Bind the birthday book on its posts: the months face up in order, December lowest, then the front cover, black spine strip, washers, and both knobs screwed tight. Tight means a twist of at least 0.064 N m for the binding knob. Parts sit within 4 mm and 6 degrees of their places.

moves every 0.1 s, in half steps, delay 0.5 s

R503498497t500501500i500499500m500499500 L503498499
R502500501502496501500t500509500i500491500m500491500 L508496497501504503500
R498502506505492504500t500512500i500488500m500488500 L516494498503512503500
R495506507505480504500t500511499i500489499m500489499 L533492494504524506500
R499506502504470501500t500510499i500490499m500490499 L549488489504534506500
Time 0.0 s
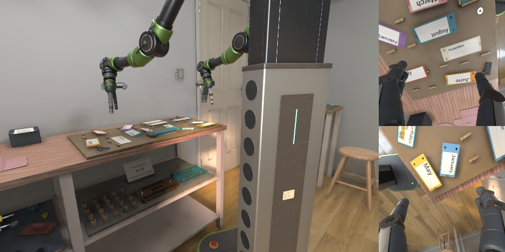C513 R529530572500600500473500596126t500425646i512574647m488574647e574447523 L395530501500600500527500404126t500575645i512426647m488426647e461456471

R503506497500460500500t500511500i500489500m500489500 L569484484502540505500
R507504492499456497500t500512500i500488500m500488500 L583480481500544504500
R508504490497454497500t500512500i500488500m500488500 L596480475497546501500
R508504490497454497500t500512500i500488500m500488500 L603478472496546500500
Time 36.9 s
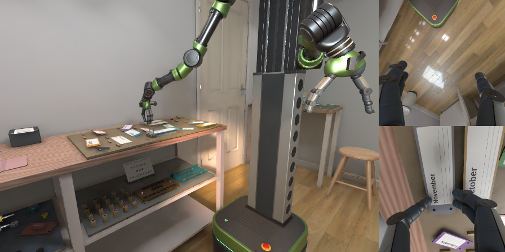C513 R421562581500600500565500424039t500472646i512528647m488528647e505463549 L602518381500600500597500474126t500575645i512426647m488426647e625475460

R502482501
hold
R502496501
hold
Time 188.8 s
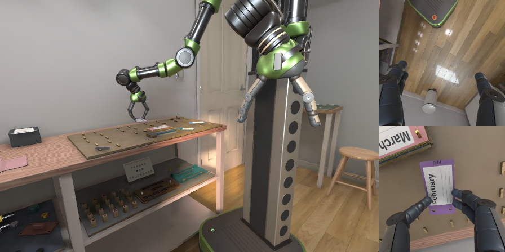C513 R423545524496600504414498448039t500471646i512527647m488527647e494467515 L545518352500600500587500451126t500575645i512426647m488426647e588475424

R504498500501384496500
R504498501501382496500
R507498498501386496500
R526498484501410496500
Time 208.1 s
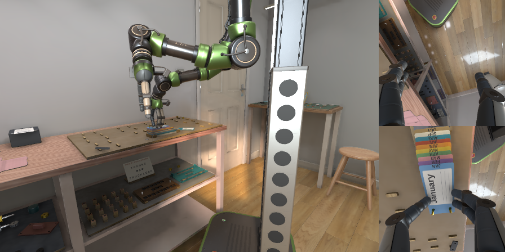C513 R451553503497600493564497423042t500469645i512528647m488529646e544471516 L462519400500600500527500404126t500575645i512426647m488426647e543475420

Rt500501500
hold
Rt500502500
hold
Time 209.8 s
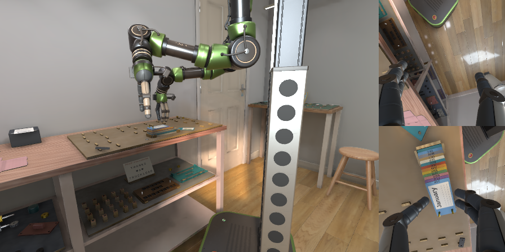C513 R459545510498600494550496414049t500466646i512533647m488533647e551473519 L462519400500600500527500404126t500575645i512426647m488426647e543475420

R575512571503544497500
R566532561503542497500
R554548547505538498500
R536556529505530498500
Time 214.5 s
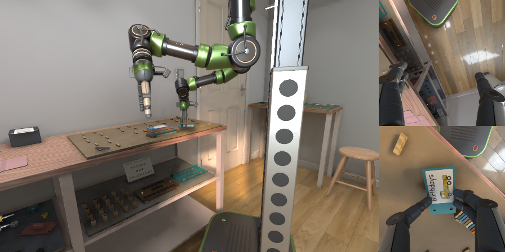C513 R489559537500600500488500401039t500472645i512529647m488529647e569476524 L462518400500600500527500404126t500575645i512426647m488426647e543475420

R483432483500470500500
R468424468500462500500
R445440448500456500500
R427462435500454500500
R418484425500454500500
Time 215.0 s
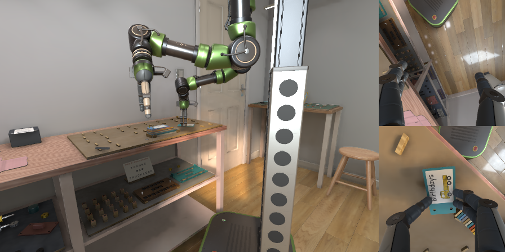C513 R489556537500600500492500400039t500472645i512529647m488529647e570476524 L462519400500600500527500404126t500575645i512426647m488426647e543475420

R413494421500452500500
R416498419498452499500
R415498421497452501500
R419498423499454502500
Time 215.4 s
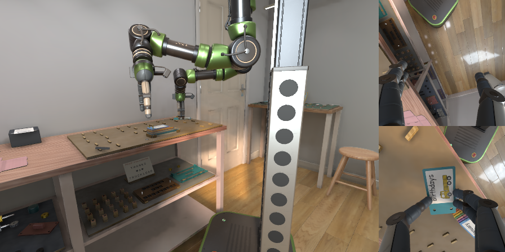C513 R480545529500600500517500401039t500472645i512529647m488529647e568475523 L462518400500600500527500404126t500575645i512426647m488426647e543475420

R423500429499458502500
R439506442499466502500
R456510459497474501500
R476512478
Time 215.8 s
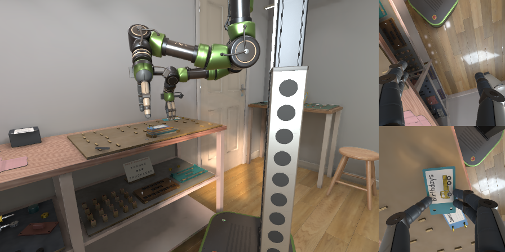C513 R465545516501600500544500410039t500472645i512529647m488529647e555474520 L462519400500600500527500404126t500575645i512426647m488426647e543475420

R491510490
R501506498499498502500
R504502501
hold
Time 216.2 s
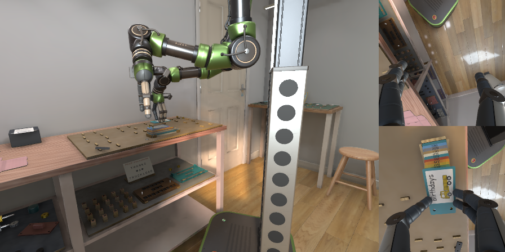C513 R454546506501600500561500421039t500472645i512529647m488529647e546472516 L462519400500600500527500404126t500575645i512426647m488426647e543475420

hold
hold
hold
hold
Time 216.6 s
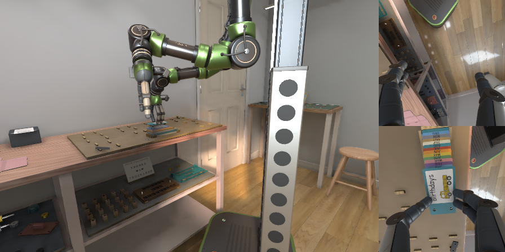C513 R451547504500600499565499424039t500472645i512529647m488529647e543471515 L462519400500600500527500404126t500575645i512426647m488426647e543475420

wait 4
R499500497
R497500497
R497502497
hold
R502504501
R502506501
R502510501
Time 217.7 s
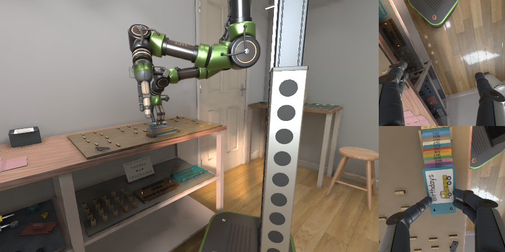C513 R451548503500600499565500424039t500472645i512529647m488529647e543471515 L462519400500600500527500404126t500575645i512426647m488426647e543475420

R502512501
R502512501
R502510501
R502508501
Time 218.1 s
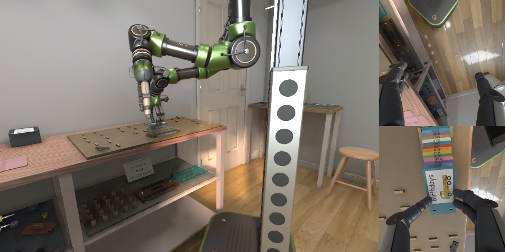C513 R451548503500600499565500424039t500472645i512529647m488529647e542471515 L462519400500600500527500404126t500575645i512426647m488426647e543475420

R502506501t500511497m500491498
Rt500506499i500494499m500495499
Rt500498500i500501500m500501500
Rt500492500i500506500m500506500
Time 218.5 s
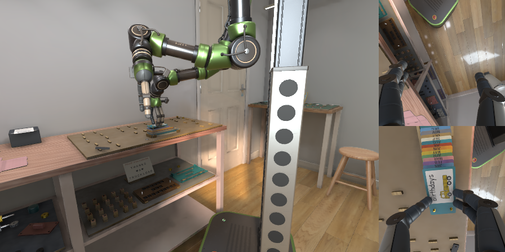C513 R451551503500600499565500424039t500472645i512529647m488529647e542470515 L462519400500600500527500404126t500575645i512426647m488426647e543475420

Rt500491500i500507500m500507500
Ri500505500m500505500
Rt500497500
hold
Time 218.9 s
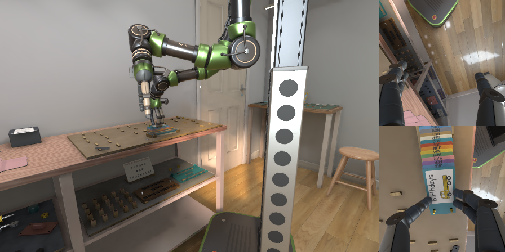C513 R451552503500600499565500424039t500472645i512529647m488529647e541470514 L462519400500600500527500404126t500575645i512426647m488426647e543475420

hold
hold
hold
hold
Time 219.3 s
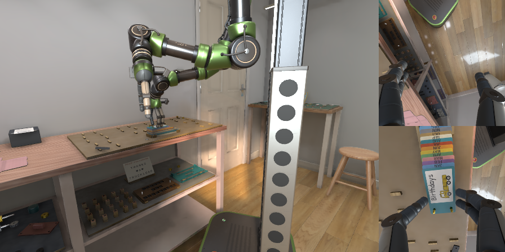C513 R451552503500600499565500424054t500464645i512535647m488535647e541470514 L462519400500600500527500404126t500575645i512426647m488426647e543475420

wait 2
R504488500499508504500t500508500i500491500m500492500
R506476500495514507500t500512500i500488500m500488500
R517464500490524509500t500512500i500488500m500488500
R528462500487532512500t500511500i500489500m500489500
R542468502484538513500t500502499i500497499m500498499
R547478501484538513500t500502500i500497500m500497500
R545488501485532511500t500502500i500498500m500498500
R535492499488524508500t500506499i500495499m500495499
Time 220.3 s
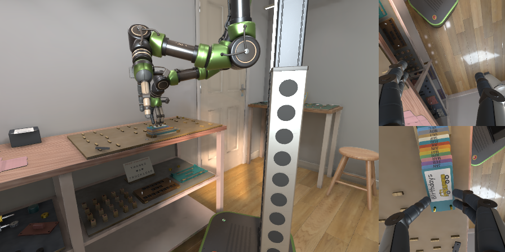C513 R451548503497600497559500420034t500474645i512525647m488525647e544471515 L462519400500600500527500404126t500575645i512426647m488426647e543475420

R522496500t500499500i500499500m500499500
Rt500503499i500496499m500497499
Rt500500501i500500501m500500501
Rt500502500i500498500m500498500
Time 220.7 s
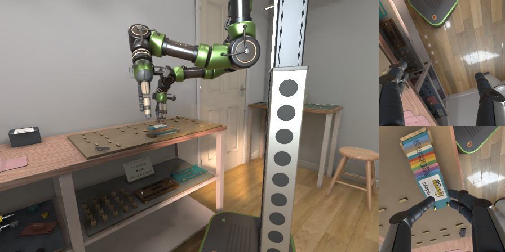C513 R458544503487599490541496409024t500479645i512519647m488520647e554474518 L462519400500600500527500404126t500575645i512426647m488426647e543475420

Rt500506499i500495499m500495499
Rt500500501i500501500m500501500
Rm500502501 B503505500
Rt500497501 B508514500
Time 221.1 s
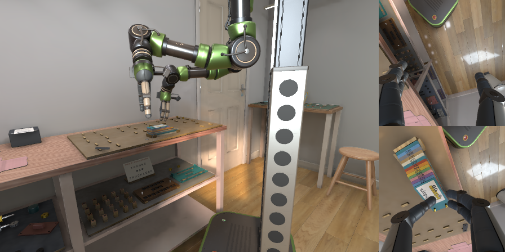C513 R460544502485598487536494407018t500482644i512516646m488517646e557474519 L462519400500600500527500404126t500575645i512426647m488426647e543475420

B514525500
B519534500
B523542500
B527549500
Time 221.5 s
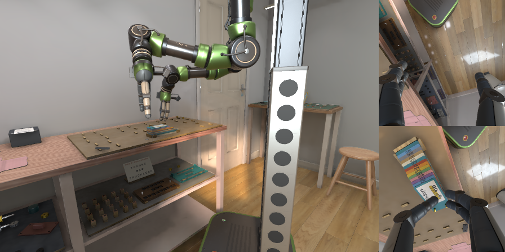C513 R460544502485598487536494407014t500484645i512515646m488516646e557474519 L462519400500600500527500404126t500575645i512426647m488426647e543475420

B530554500
B532556501
B532557501
B531557500
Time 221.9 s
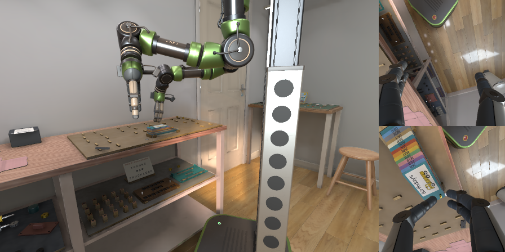C513 R451544494484598487536493407018t500482646i512517646m488517647e548474512 L453518392500600499527500404126t500575645i512426647m488426647e535475413

B530554500
R504498500 B528550500
B525544500
B521537500
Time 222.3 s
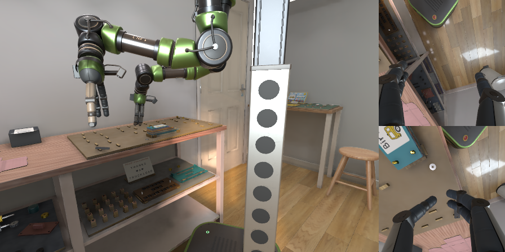C513 R430544476485598487536494407019t500482645i512517646m488518647e528474495 L432519373500600500527500404126t500575645i512426647m488426647e515475396

B516528500
B510518500
B504508500
hold
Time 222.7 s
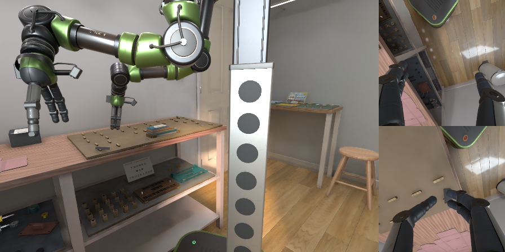C513 R410544458485598488536494407019t500482645i512517646m488518647e508474477 L411519356500600500527500404126t500575645i512426647m488426647e495475378

hold
hold
hold
hold
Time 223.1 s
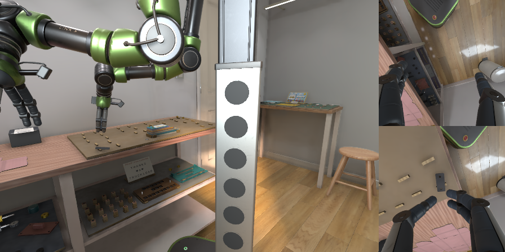C513 R400544450485598488536494407019t500482645i512517646m488518647e497474468 L402519348500600500527500404126t500575645i512426647m488426647e484475369

hold
hold
hold
hold
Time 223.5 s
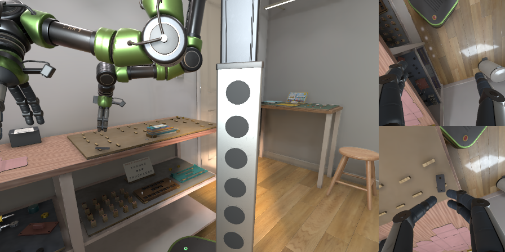C513 R401544451485598487536494407019t500482645i512517646m488518647e497474467 L403518349500600500527500404126t500575645i512426647m488426647e483475368

hold
hold
hold
R501522498
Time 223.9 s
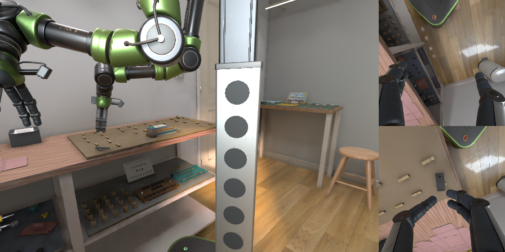C513 R400544450485598488536494407019t500482645i512517646m488518647e497474467 L402519348500600500527500404126t500575645i512426647m488426647e483475368

R499546497
R500560496
R499556497
R499540497
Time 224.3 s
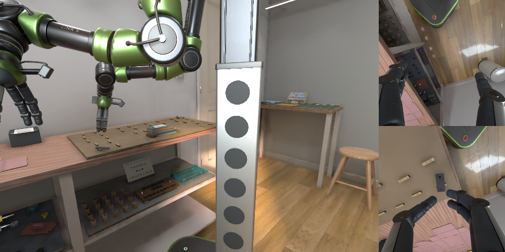C513 R401544450485598487536494407019t500482645i512517646m488518647e497474467 L403518348500600500527500404126t500575645i512426647m488426647e483475368

R500524500
hold
hold
hold
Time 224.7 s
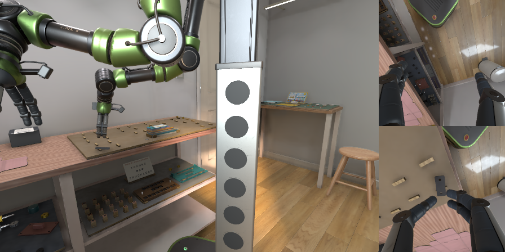C513 R400552450485598488536494407019t500482645i512517646m488518647e494474466 L403519348500600500527500404126t500575645i512426647m488426647e483475368

hold
hold
hold
hold
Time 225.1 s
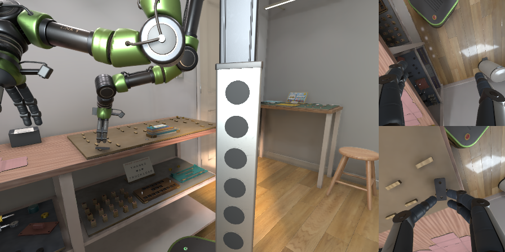C513 R400556450485598487536494407019t500482645i512517646m488518647e493474466 L403519348500600500527500404126t500575645i512426647m488426647e483475368

R504514500
R506528500
R506534500
R502528501
R500520500
R500514500
R503508499
hold
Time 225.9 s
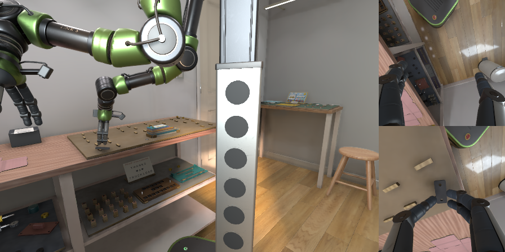C513 R400559450485598487536494407019t500482645i512517646m488518647e493473466 L403519348500600500527500404126t500575645i512426647m488426647e483475368

hold
Rt500504500i500496500m500495500
Rt500505500m500494500
Rt500505500i500495500m500494500
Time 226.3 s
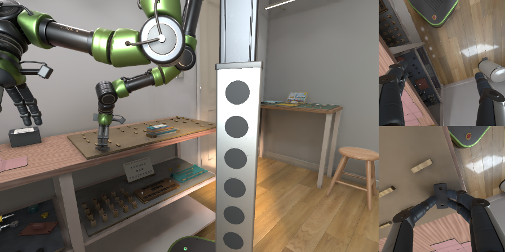C513 R400563450485598488536494407019t500482645i512517646m488518647e491473465 L402519348500600500527500404126t500575645i512426647m488426647e483475368

Rt500505500i500495500m500493499
Rt500501500i500495500m500493499
Ri500499499m500498499
Rt500505498i500497498m500496498
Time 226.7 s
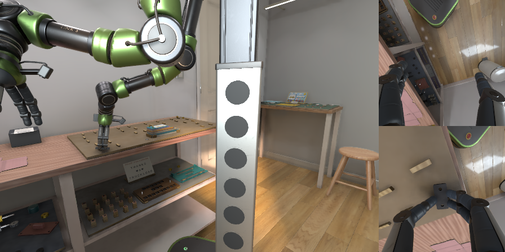C513 R400563449485598488536494407013t500484646i512515646m488515647e490473465 L403519348500600500527500404126t500575645i512426647m488426647e483475368

R501502503t500508496i500495497m500494497
Rt500510496i500493498m500492497
R502496501
R502490501
R502484501i500493497
R502478501
R502474501
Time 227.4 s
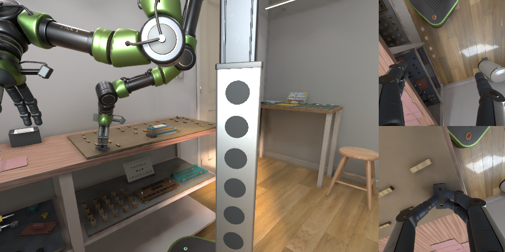C513 R400562449485598487536494407009t500486646i512513646m488512647e491473465 L403519348500600500527500404126t500575645i512426647m488426647e483475368

R502476501
R502482501
hold
hold
